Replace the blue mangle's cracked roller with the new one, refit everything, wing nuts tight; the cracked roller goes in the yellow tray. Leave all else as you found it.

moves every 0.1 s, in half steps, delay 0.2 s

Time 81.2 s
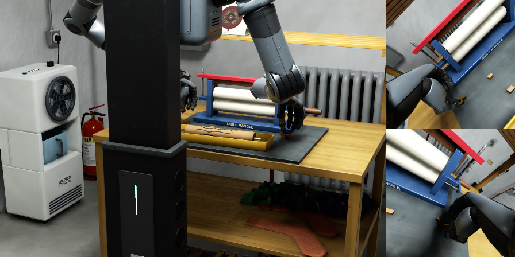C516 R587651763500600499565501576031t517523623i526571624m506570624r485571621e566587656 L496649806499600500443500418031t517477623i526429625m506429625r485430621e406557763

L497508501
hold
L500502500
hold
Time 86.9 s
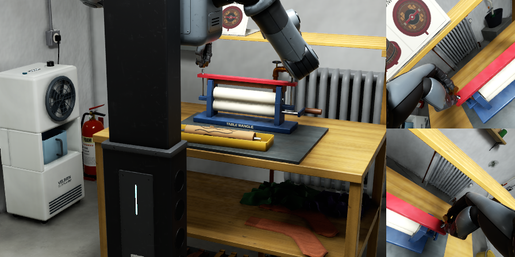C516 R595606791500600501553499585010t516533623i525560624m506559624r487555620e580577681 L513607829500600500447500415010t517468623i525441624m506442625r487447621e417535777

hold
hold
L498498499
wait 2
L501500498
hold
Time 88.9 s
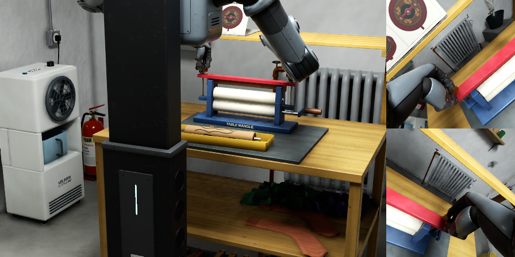C516 R594612791500600504553497585010t516533623i525560625m506559624r487555620e580579678 L513612828502600503447503415010t517468623i525441624m506442625r487447620e416539776

Rt502514496i499490497m500494497 Lt501485496i499508497
Rt502516495i499489496m500493497 Lt502483495i499509497m500507497r500501500
Rt502517495 Lt502482494i499510496r500500499
R501504498500504500500t501509498i500494498m500496499 L500504500500504500500t501491497i500505498m500503498
R501504498500514500500t500499500i500501500m500500501r500499500 L500504500500514500500t499500500i500499500m500501500r500500501
R500504500498524499500i500501500m500501500r500501500 L500502500500524500500t500501500m500499500r500499501
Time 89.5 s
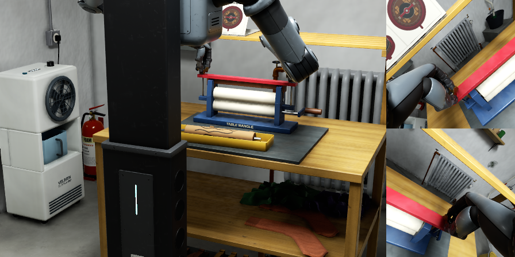C516 R594612791500600504553496585010t517533623i525560624m506559624r487554620e579579678 L513613828502600503447504415010t517468623i525441624m506442625r487447621e417539776

R501504498497532501500t500498500i500501500m500502500r500502500 L500502500497532501500t500502500i500498500m500498500r500498500
R501502498497532501500t500498500i500502500m500502499r500503500 L502502501497532501500t500502500i500498500m500497500r500497500
R504496499493524502500t500497500i500503500m500503500r500503500 L502496501497524503500t500503500i500498500m500497500r500496500
R506492506493512502500t500492500i501509500m500509500r499513500 L502490505496512505500t500509500i501492500m500489500r499492499
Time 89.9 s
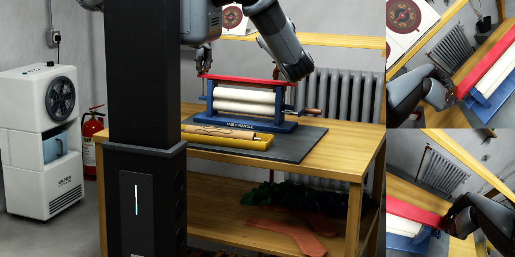C516 R594612791500600504566497575014t516531623i525562625m506561625r487556621e576580681 L513613828502600502434503425013t517470623i525439624m506441625r487446621e415537776

R504488514496500501500t500487500i501514500m500514500r498518500 L504488514497500503500t500513500i501487500m500485500r498481500
R501492522498492499500m500512500 L503492522500492500500i501488500m500487500e514490507
R498496529500490500500r499509500 L498496529500490500500t499505500i501492500r499487500e511494504
R498500529500490500500 L496498530500490500500
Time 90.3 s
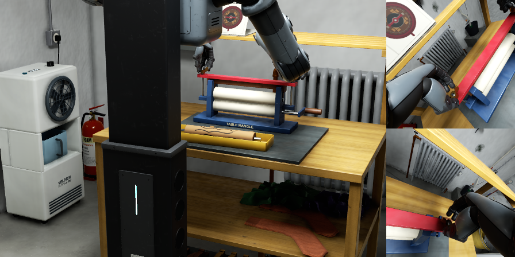C516 R595610792500600500573500569036t516521624i526573625m506573624r485572621e575579687 L513611830500600500427500432036t517480623i526428624m506427625r485431621e418533778

R499500527500490500500 L497500527500490500500
R505500523501490498500 L503500522500490500500
R509498522502490501500t501501500 L510500520500490500500
R514500520502492501500t502503500 L514500520502490501500
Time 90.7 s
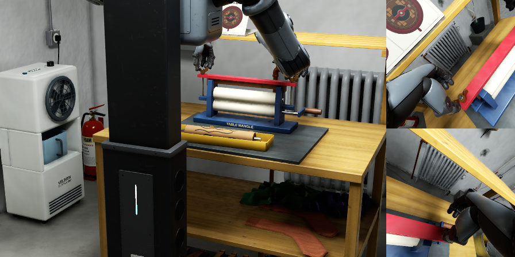C516 R595610798500600499568501573045t516515624i526577625m506577625r485577621e575577690 L513611836500600500432500427045t517485624i526423624m506423625r485423621e420533779

R520500515500492500500 L517500517502490501500t500496500
R523502508500490500500t502505500 L520500509500492500500
R523502502500490500500t501506500 L525500502500492500500t501495500
R524502493500492500500 L527500497500490500500t501494500
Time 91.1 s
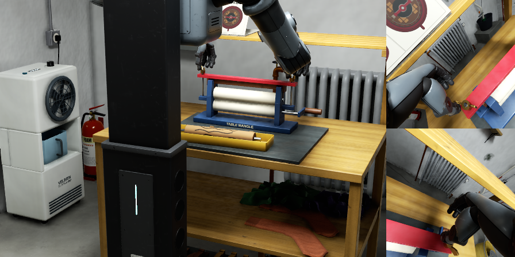C516 R598610802500600500562500578048t517513624i526577625m506577625r485577621e577575693 L516611840500600500438500421047t516486624i526423624m506423625r485423621e425535779

R525500490500492500500t499505499 L525500490501490498500
R522500485500490500500 L522500485501490498500t502495500
R517502481500490500500t497503499 L519500481500492500500
R512502477500490500500 L512502477500492500500t503497500
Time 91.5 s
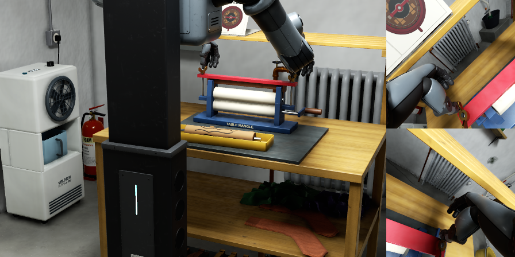C516 R601610801500600500557500582043t519517624i526577625m506577625r485577621e579574692 L519611839500600500443500418044t515484624i526423624m506423625r485423621e428536779

R507502475500490500500t496499500 L507502473500490500500t503500500
R498502474500490500500 L499502472500490500500t503502500
R492502476500490500500t497496501 L493500476500490500500t503504500
R486500480500490500500t498495501 L486500480500490500500t502505500e487496500
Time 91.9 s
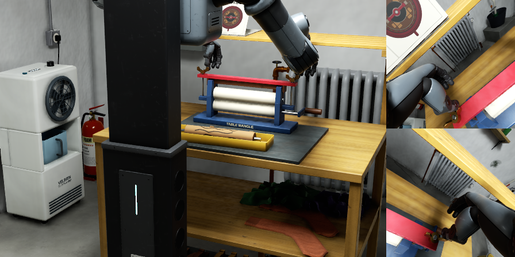C516 R604610797500600500550500586039t517522623i526577625m506577625r485577621e582575686 L522611835500600500449500414039t517478623i526423624m506423625r485423621e428538779

R479500486500490500500t499494501 L478502484500490500500t501505500
R475500491500492500500 L474502489500490500500t500505500
R472500495500492500500t501495500 L470502494500490500500t499505500
R470498500500490500500 L471500498500492500500t498505500
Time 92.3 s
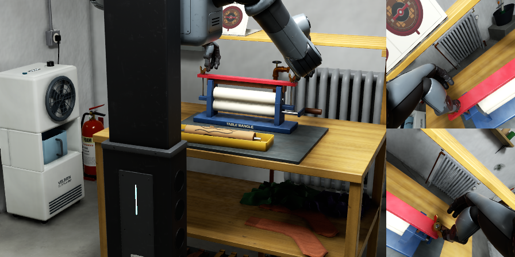C516 R601610793500600500544500590043t515518624i526577625m506577625r485577621e582576682 L519611831500600500456500410041t519481623i526423624m506423625r485423621e425538778

R470500507500490500500t502497500 L471500505500492500500t497504500
R473498512500490500500 L473500510500490500500t497504500
R478498515500490500500t503499500 L476500515500490500500t496503500
R481498519500492500500 L480500521500492500500
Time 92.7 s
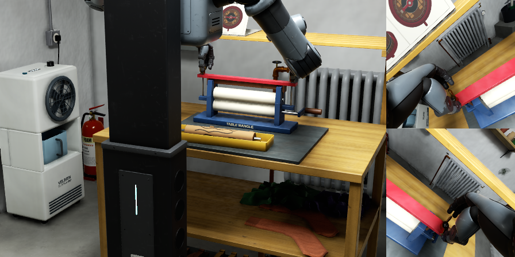C516 R596611793500600500538500592045t515515624i526577625m506577625r485577621e582576682 L514611831500600500461500408044t519484623i526423624m506423625r485423621e421538778

R484500522502492501500t503501500 L483500524500492500500
R490500524500490500500t503502500 L490500524500490500500t497498500
R498500525500490500500t503503500 L498500523500490500500
R505500523500492500500t503504500 L505500523500492500500t498496501
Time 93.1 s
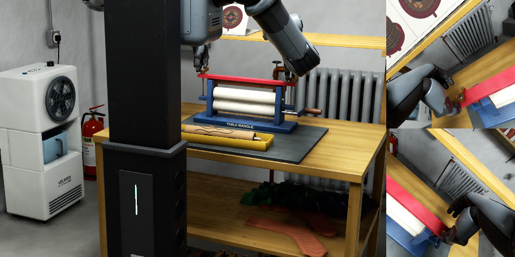C516 R592611797500600500532500595048t516513624i526577625m506577625r485577621e581575685 L510611835500600500468500405048t517488623i526423624m506423625r485423621e420538777

R512500519500492500500t502505500 L510500520500492500500t499495500
R516500514500492500500t501506500 L517500517500492500500t500494500
R521500512502492501500t500506500 L521500512502492501500t501494500
R523502508502490501500t499506500 L523500508502490501500t502494500
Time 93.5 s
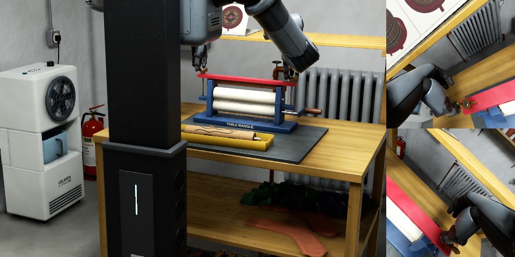C516 R592611802500600500525500597048t519513624i526577625m506577625r485577621e582573689 L510611839500600500475500403048t514488624i526423624m506423625r485423621e424539778

R525502502500490500500t498506499 L524500504500490500500t503493500
R525500496500492500500 L524500498500490500500
R524500492500492500500t497503499 L526500492500492500500t504495500e523500502
R518502490500492500500t496501500 L520500490500494500500e518498502
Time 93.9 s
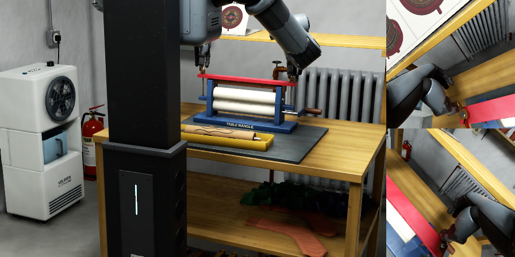C516 R596610803500600500517500599042t520518624i526577625m506577625r485577621e584571690 L514612841500600500483500401044t514483624i526423624m506423625r485423621e431541778

Rt496499500 L513500492500496500500
R506504494t497497500 Lt503502500
Rt497496500 L501500496
Rt498495500 Lt502504500
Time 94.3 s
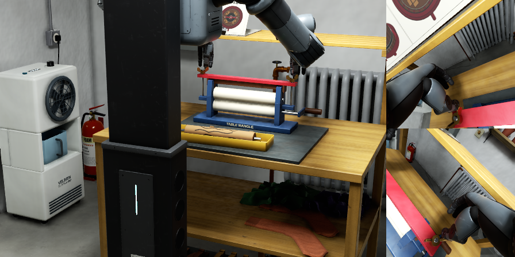C516 R599610802500600501513499599039t517521623i526577625m506577625r485577621e585570689 L518612840500600500487500401039t517478624i526423624m506423625r485423621e433540779

Lt501505500
Rt499495501 Lt501505500
R501500498t499495501 L501500498t500505500
Lt500505500
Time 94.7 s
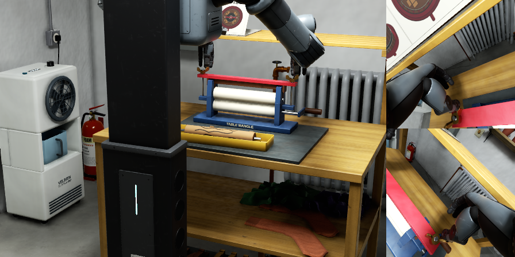C516 R599611802500600500513500599042t516519623i526577625m506577625r485577621e585570689 L518612840500600500487500401041t518480623i526423624m506423625r485423621e433540779

R501500496500498500500t499496500 L499500496500498500500
R504500489500494500500 L504500489500494500500t499504500
R507500481500492500500t500497500 L507500481500492500500t499504500
R504500476500490500500 L507498475500492500500
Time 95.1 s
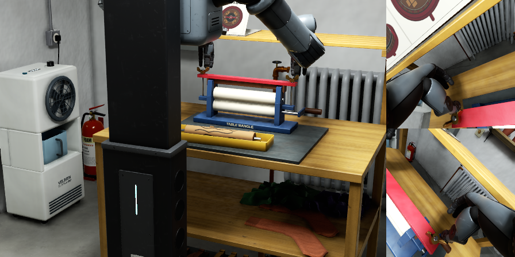C516 R600611802500600500512500599044t516517624i526577625m506577625r485577621e586570688 L518612839500600500488500401043t518483623i526423624m506423625r485423621e433541779

R498500474500490500500t500497500e515498476 L501498473502490501500t500504500
R492500476500490500500 L494500475502490501500
R484498480502490501500 L486500480500490500500
R480498485502490501500t501498500 L480500485500490500500t499503500
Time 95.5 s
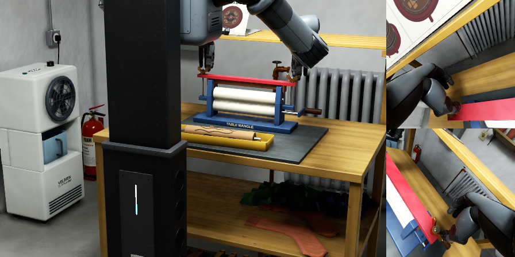C516 R600611798500600500507500600044t516516624i526577625m506577625r485577621e588569685 L519612836500600500494500400044t517484623i526423624m506423625r485423621e433542778

R477498488500490500500 L475500487500490500500
R473498493500492500500 L471500492500492500500
R472500496500492500500 L472500496500492500500t498502500
R470500502500490500500t502499500 L470500500500490500500t498501500
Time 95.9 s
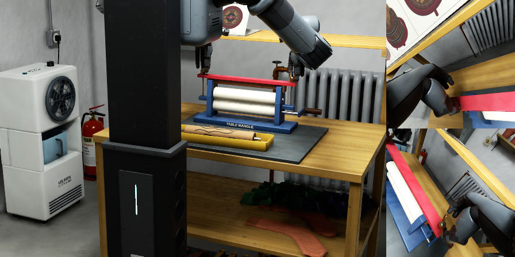C516 R597611794500600500499500600045t516515624i526577625m506577625r485577621e589570681 L515612832500600500501500400045t518485623i526423624m506423625r485423621e431542778

R472498507500490500500t502500500 L471500505500490500500e487494500
R475498512500492500500 L475500512500492500500t497500500e491492501
R479500518500492500500t503502500 L479500518500492500500t497499500
R485500520499490502500t503503500 L483500519500492500500t497498500
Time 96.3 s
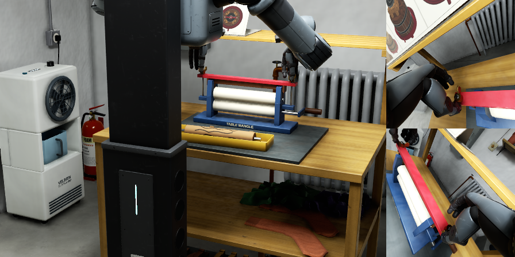C516 R591611794500600500492500600047t516514624i526577625m506577625r485577621e588570681 L510612832500600500508500400047t518486623i526423624m506423625r485423621e427542777

R490498522500490500500 L490500522500490500500t498496500
R497500522500492500500t502505500 L497500522500490500500
R503500522500492500500t501505500 L503500522500492500500t500495500
R510500520500492500500t500506500 L510500520500492500500t501495500
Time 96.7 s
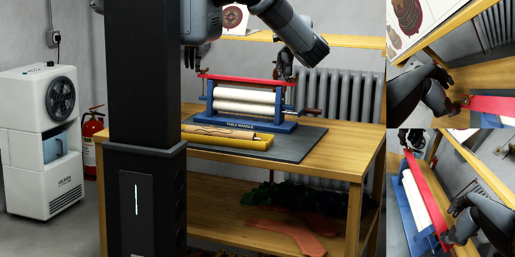C516 R588611798500600500485500599048t518513624i526577625m506577625r485577621e588569686 L506612836500600500515500401048t515487624i526423624m506423625r485423621e427542777

R515500518500490500500 L515500518500490500500t501494500
R521500514500490500500t499505499 L521500514500490500500t502494500
R525500509502492501500t498505499 L524500510500492500500
R527500503502492501500 L526500505500492500500t503495500
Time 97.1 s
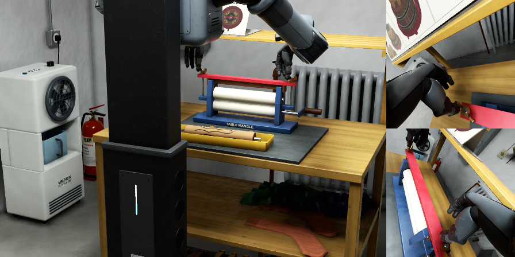C516 R590611802500600500477500597044t519516624i526577625m506577625r485577621e588566691 L508612840500600500523500403045t514485624i526423624m506423625r485423621e433543778

R527502497500490500500t497502500 L524500498500490500500t504496500
R524502492498490499500t497500500 L524500492500490500500t504498500
R522502485500490500500t497498500 L524502485502490501500t504501500
R518502479500490500500t497496500 L519502481502490501500t503503500
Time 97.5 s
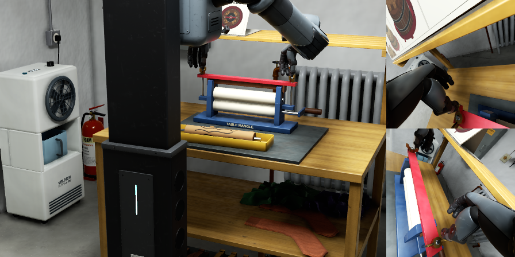C516 R594611803500600500470500596039t518522623i526577625m506577625r485577621e589564693 L512612841500600499530499404039t516479623i526423624m506423625r485423621e439544778

R513504475500492500500t497495500 L512502477500492500500t502504500
R505502474500492500500t498494501 L505500474500492500500t501505501e502500501
R498502474500490500500t499493501 L498500474500490500500t500506501e497498501
R492500476500490500500 L492500474500490500500t499506501
